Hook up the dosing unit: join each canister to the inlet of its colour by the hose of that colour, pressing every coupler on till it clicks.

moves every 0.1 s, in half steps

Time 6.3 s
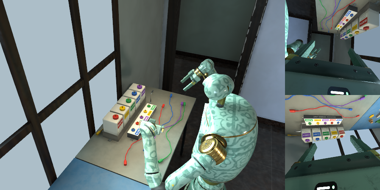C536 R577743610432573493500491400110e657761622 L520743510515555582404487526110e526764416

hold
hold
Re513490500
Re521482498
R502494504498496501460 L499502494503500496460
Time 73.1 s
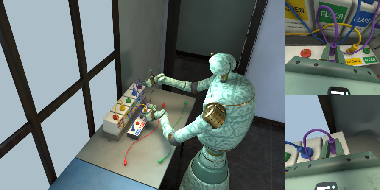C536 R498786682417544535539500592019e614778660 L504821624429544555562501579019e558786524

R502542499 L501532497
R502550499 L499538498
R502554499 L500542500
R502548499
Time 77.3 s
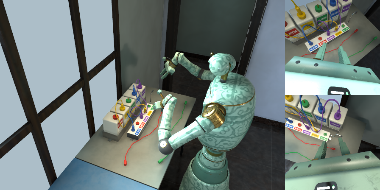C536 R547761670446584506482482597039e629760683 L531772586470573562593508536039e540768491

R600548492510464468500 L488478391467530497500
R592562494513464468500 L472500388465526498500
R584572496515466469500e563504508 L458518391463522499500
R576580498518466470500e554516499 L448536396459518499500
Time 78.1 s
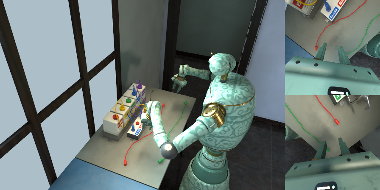C536 R577796669481597513430477567039e652765684 L510788544482597515598518503039e540750468

R512600501527470474500e486552465 L427580430446498501500
R488596499530470475500e466556457 L426582442445494499500
R468590499530472475500e450556452 L427586448447492498500
R446576497527476479500 L427586457454492499500
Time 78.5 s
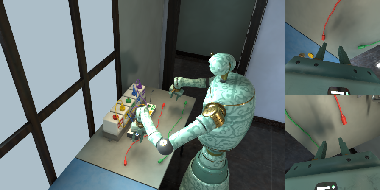C536 R573816669494595530413480546039e646777675 L495806532484596477599517500039e537754478

R431562493525480482500 L429588465462492500500
R421546492521482484500 L432586475470494500500
R421532492517486489500 L440578484479496500500
R435520493512490493500 L454560490488498499500
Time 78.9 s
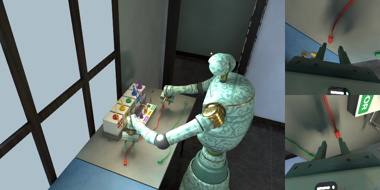C536 R557826667500590543406485532039e628782665 L482823527487590458599515501039e535760494

R457510496509494495500 L471540493494498501500
R478502498 L486518496
L497504499499500503500
R500498500
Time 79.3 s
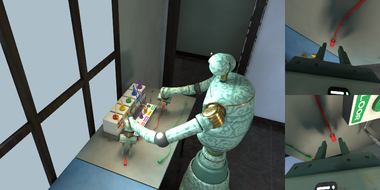C536 R553827667501589546406486530039e622781662 L479827526486589456599515501039e535762499

hold
R501500502 L498502496
R501508515500498500500 L497510486
R503518528500496500500 L497518472500498500500
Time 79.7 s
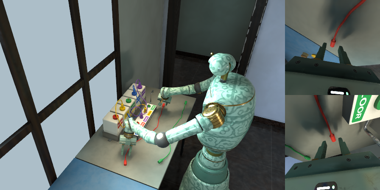C536 R553828669500589546405486529039e623781663 L478828524486589456599516501039e535762499

R504528538498492501500 L497528461500496500500
R504536541499492503500 L497536456501496502500
R502536530501494502500 L497538468
R503532514 L499534485500498500500
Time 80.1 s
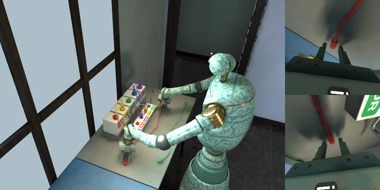C536 R553836676498589546404485524039e625780666 L478836517487589456599516503039e537764496

R502526504 L500526496
R500518500 L500518500
hold
R501508497 L501504502
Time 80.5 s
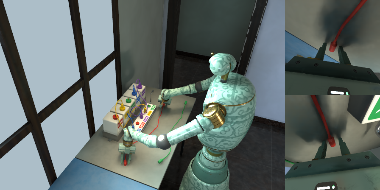C536 R553838677498589546404485524039e625780666 L478839516488589456599516504039e537765498

R501508497498500501461 L501504502500500500462
R501508497498500501500
hold
hold
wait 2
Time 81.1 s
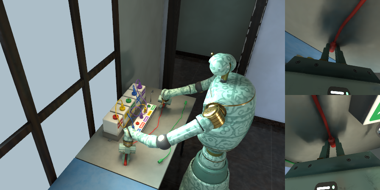C536 R554839676498589546404485524019e625780666 L478839517488589456599516504019e537765498

R498494501 L498494501
R498480501 L498486501
R503452494497502504500 L500468504504500503500
R512428485494506510500 L500452509507496505500
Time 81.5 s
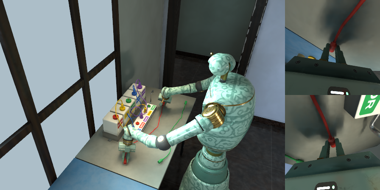C536 R554832675496590544405483525019e626780667 L478835517486589457598517504019e537765496

R519410476490510515500 L500442521516492509500
R522400468487512518500 L495436534523488513500
R523394458484514522500 L496432543526486516500
R523394449483516523500 L494432548530484518500
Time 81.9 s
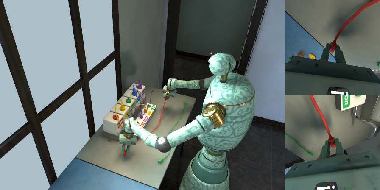C536 R559810668485592536411472536019e633778671 L477821525480594472595526517019e536761489

R517398439483516523500e498456539 L495436550533484519500
R513402430483516523500e486428555 L494438553533486519500
R509410418481516524500e475426547 L495440555534486518500
R502418410479516525500 L494440553533484516500
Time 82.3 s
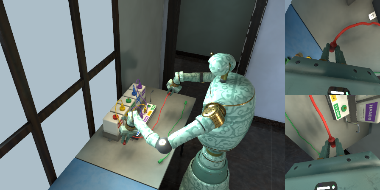C536 R561790652472592526422462550019e630766680 L475807537469595492588532535019e536758484

R495430401477518526500 L493444551532486517500
R486440392476518526500 L491446552533486519500
R474452387474520527500e429468481 L494446553534484518500
R464464385474520527500e425484465 L493448551533486516500
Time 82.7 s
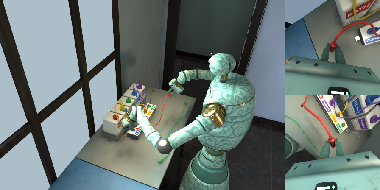C536 R557778629457589516439458567019e618757680 L474795549456589511578532553019e536757483

R455478388475520529500e428514445 L492450549533486516500
R445492391473522530500e438540429 L490452550534484518500
R432508400471524531500 L491454552534484518500
R419520411470524534500 L491454552534486518500
